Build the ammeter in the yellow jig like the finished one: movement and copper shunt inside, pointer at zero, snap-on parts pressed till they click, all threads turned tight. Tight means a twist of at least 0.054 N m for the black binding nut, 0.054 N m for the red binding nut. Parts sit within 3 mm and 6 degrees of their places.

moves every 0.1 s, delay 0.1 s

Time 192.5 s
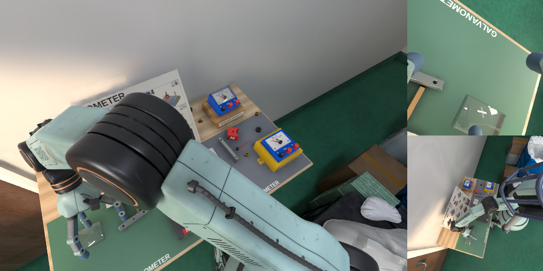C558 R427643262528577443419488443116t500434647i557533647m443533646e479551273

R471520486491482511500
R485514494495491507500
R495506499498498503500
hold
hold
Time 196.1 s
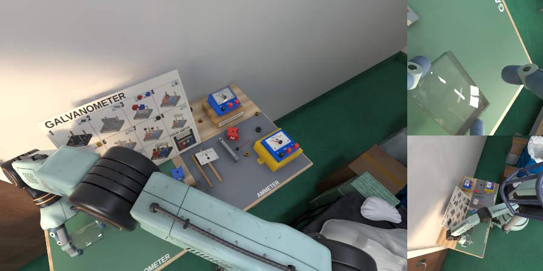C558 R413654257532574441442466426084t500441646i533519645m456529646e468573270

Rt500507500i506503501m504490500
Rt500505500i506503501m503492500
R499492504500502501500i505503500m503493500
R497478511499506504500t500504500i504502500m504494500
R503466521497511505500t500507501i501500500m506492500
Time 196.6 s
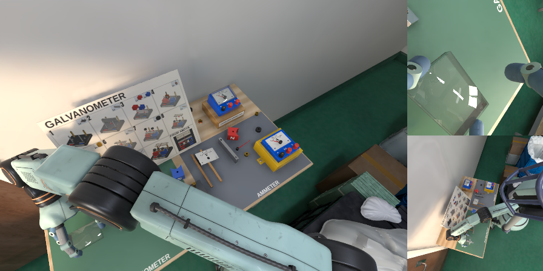C558 R413653258531575441441466427089t500440646i538522646m454529647e469572271

R514461531495517505500t500510500i495497499m511489499
R527463538493522503500t500512500i492495499m514487498
R538469540492524501500i492496499
R545476541491526500500t500510500i497498500m511487499
R549482539492528498500t500508500i502501500m507488499
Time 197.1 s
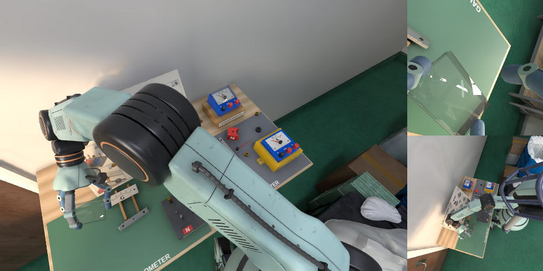C558 R422634274503569428424455453084t500441646i533519645m456529646e486549283

R552486538492530497500t500507500i505503501m505489500
R554489536493530498500t500506500i506504501m504491500
R555492534494531498500t500505500i505503501m503492500
R556495533494532497500i504503500m504493500
R556496532495533496500i502501500
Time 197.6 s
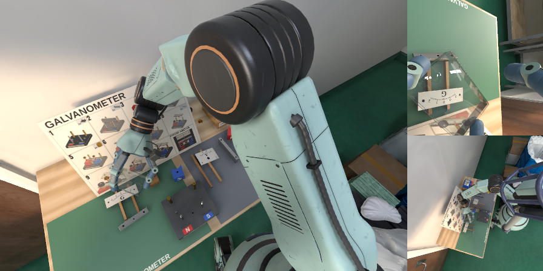C558 R449627294463559429411454508089t500441646i538522646m454529647e515531292

R556497530496533497500t500508500i498499499m508490499
R557498529496533497500t500511500i493496499m512488498
R557500529497534496500t500512500i492495499m514487498
R557501528498534496500m512487499
R556501526499533496500t500509500i500500501m508488499
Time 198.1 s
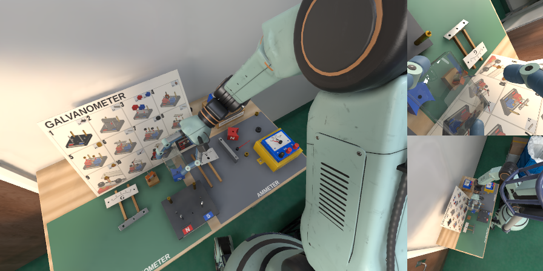C558 R479626312428557460433461564086t500441646i534520646m455529646e540520289

R556502525500532495500t500508501i504502501m505490500
R556503525500532495500t500506501i506504501m504491500
R556504525500531495500i506503500m503492500
R556504524500530494500t500505500i505503500m503493500
R557505524500530494500m503494500
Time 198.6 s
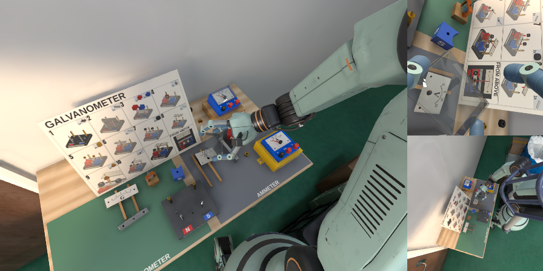C558 R510627327422562506480465592088t500440647i537521646m455529647e554514280

R556506523501529494500t500508500i498499500m508490500
R557507522500527494500t500512500i492496499m513488499
R557508520499526494500i491495499m514487498
R558509517499526494500i494496499m513487498
R557510513499525494500t500509500i501500500m508488499
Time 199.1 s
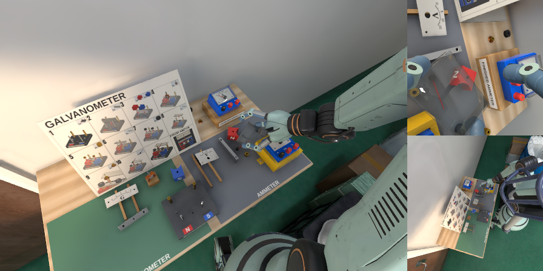C558 R542630339442569543527466590085t500441646i534520646m455529647e561512275

R551510507498522495500t500508500i504502500m505489499
R542509499497518497500t500506500i506504501m503491500
R527507496497512498500t500505500i506503501m503492500
R511504498i505503501m503493500
R502501500t500504500
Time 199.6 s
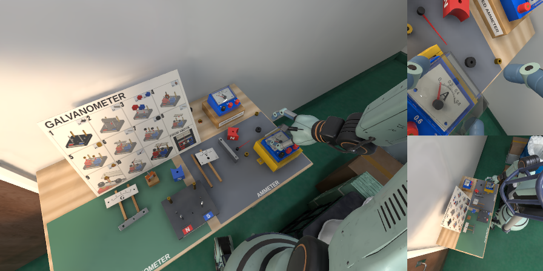C558 R567635342465574558555467576088t500441646i537521646m454529647e566512274

Rt500507501i499499500m507491500
Rt500510500i494497499m512488499
Rt500512500i492495498m514488498
R500501501500501500500i493496499
R501505502500502500500t500510500i499499500m509488499
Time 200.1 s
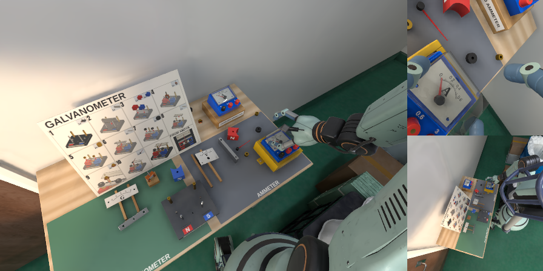C558 R568636342466574558556467576086t500441646i535520646m455529647e566512274

R502509502500503500500t500508500i503502501m505489500
R501510501t500506500i506504501m503490500
R500508500t500505500i506504501m503491500
R500504500m503493500
Rt500505500i504502500
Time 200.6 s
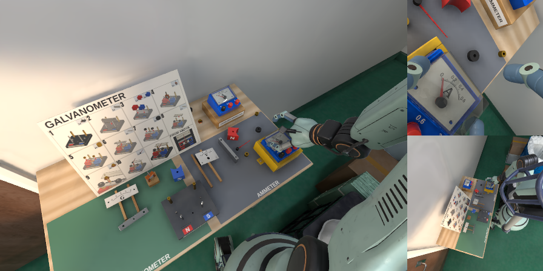C558 R568640342468574559558467574088t500440646i537521646m454529647e568514277

Rt500507501i499500500m507492500
Rt500510500i495497499m511489499
Rt500512500i492495498m514487498
R500501500t500512500i493496499
R500502499t500510500i498499500m510487499
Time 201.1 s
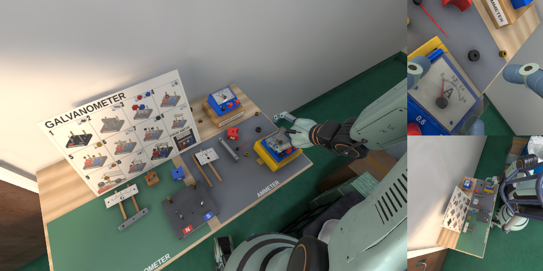C558 R568640342468574559558467574084t500441646i533519645m456529646e568514278

R500503499t500508500i503502501m506488499
R500503500t500507500i505503501m504490500
R500503500t500505501i506503501m503491500
R500503500i505503500m503493500
Rt500504500i504502500
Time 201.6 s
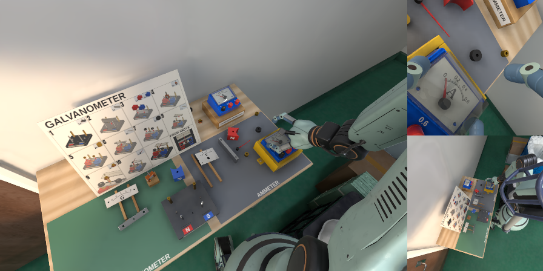C558 R568641342468574559558467574089t500440646i537522646m454528647e569515279

Rt500507500i500500499m507492500
Rt500510500i494497499m511488499
Rt500512500i492495499m514487498
Rt500509500i495497500m510490499
Rt500503500i502501500m503497500
Rt500498500i507504500m498500500
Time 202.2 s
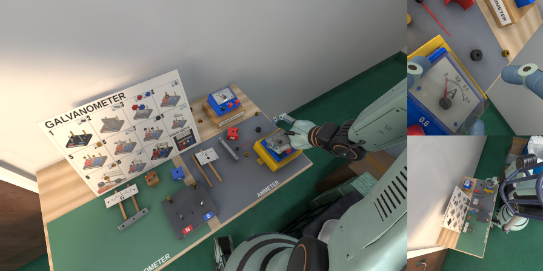C558 R568642342468574559558467574085t500441646i533519645m455529646e569515279

Rt500496500i508505500m496501500
Rt500495500i508505500m494502500
Rt500490500i518510501m488504500
Rt500495500m491503500
Rt500499500m495501500
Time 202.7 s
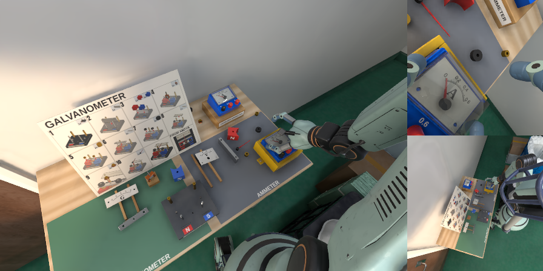C558 R568642342468574559558467574102t500435646i544526646m449532647e569515279

Rt500503500
hold
hold
Rt500501500
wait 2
R500490500
R500482502499498498500
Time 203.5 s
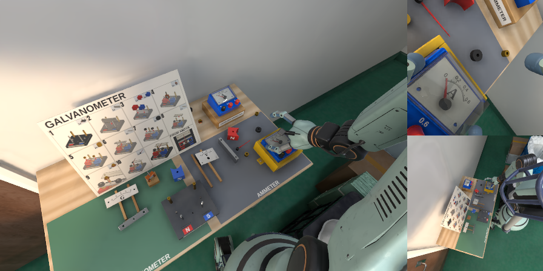C558 R568641342468574559558467574114t500435646i556532646m444533647e568514278

R500487507493493491500
R500496513487488484500
R501501517485487482500
R502502517485487483500
R501503515485486484500
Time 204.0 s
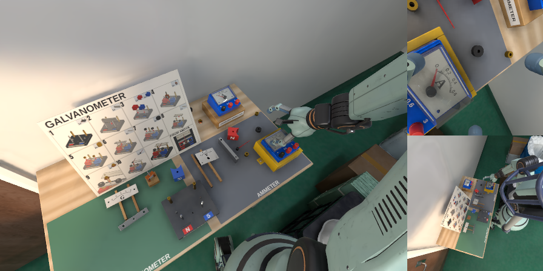C558 R569638347478590538537471588114t500435646i556532646m444533647e562513276

R501504515484485485500
R501505515482484486500
R501506516481483486500
R502505512485487489500
R502502505492494494500
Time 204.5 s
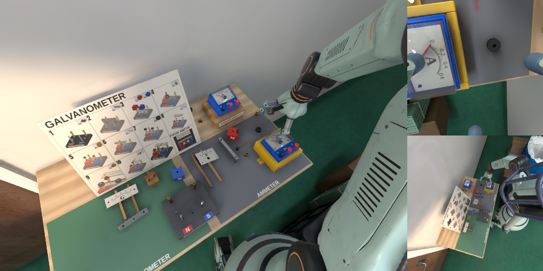C558 R570640353495600507508493599114t500435646i556532646m444533647e560518288

R501500500
hold
hold
R500504501
R501508501
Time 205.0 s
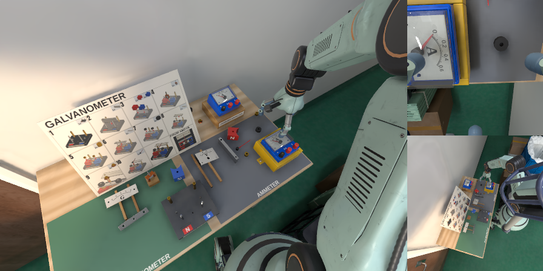C558 R570641355500600500502500600114t500435646i556532646m444533647e559521291

R501510500
R500511500
R500511500
R500514499
R500516499t500501501
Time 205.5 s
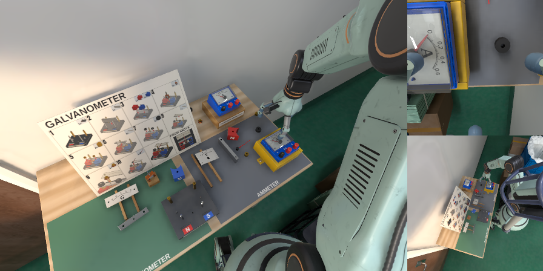C558 R571644355500600499502501600114t500434646i556532646m444533647e559523294

R500518499
Rt500501502
Rt500502503
R500508498
R500500498
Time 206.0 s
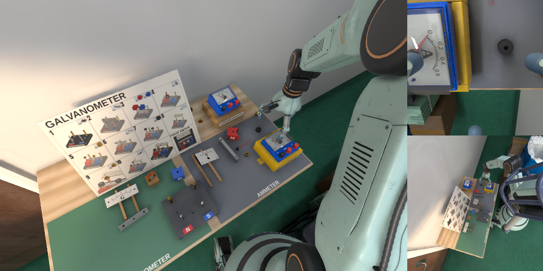C558 R571645355500600494503506600115t500434645i556532646m444533647e560525297

R500492499t500501502
R500486499
R500488500
Rt500499499
hold
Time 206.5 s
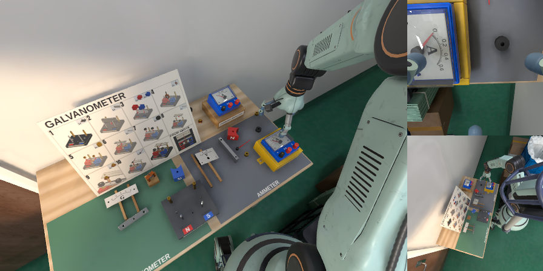C558 R571640355500600499502501600113t500436648i556532646m444533647e559521292

hold
R500493500
R499485499501500500500t500494499i505503500m495503500
R500477492508499499500t500486500i515509500m485508500
R500472483515499498500t500486500m486508500
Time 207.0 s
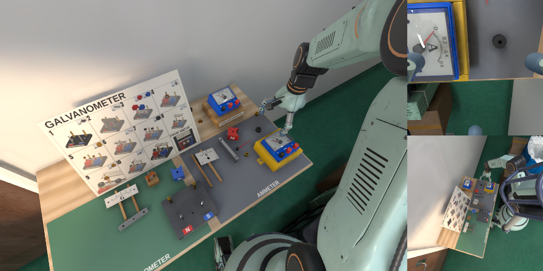C558 R571637355500600501502499600116t500434647i557532647m443533647e559519289

R500468470522500496500t500489500
R500467460525500495500
R500468453519500496500
R500470450512500497500
R500476456506501498500
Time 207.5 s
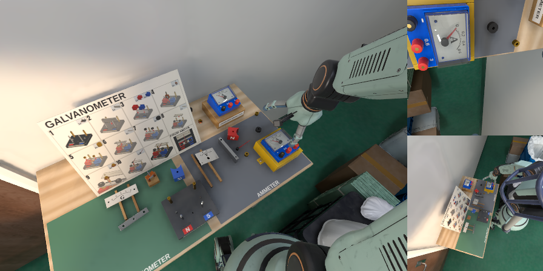C558 R571619336507592538500462592142t500418647i571541646m429541647e551504245

R500483466
R501491481
R501498494499500500500
hold
hold
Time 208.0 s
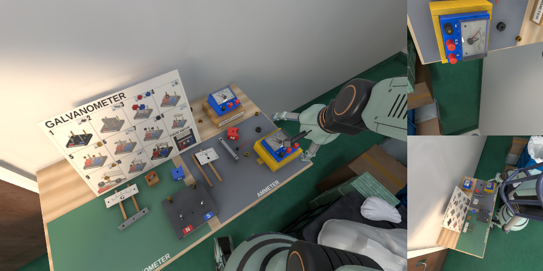C558 R571613324509590542500458591142t500418647i571541646m429541647e548504231

hold
hold
hold
hold
hold
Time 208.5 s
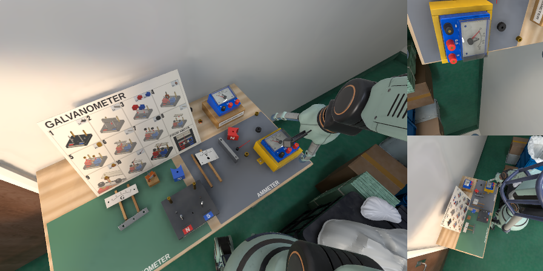C558 R571613324509591542500458591142t500418647i571541646m429541647e548503232

hold
hold
hold
hold
hold
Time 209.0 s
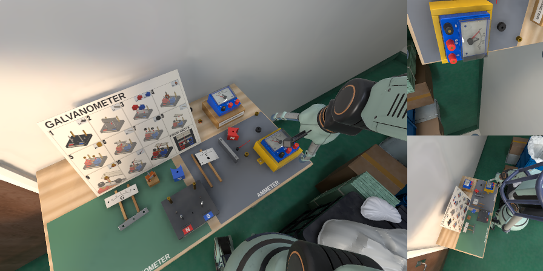C558 R571613324509591541500458591142t500418647i571541646m429541647e548503232

done
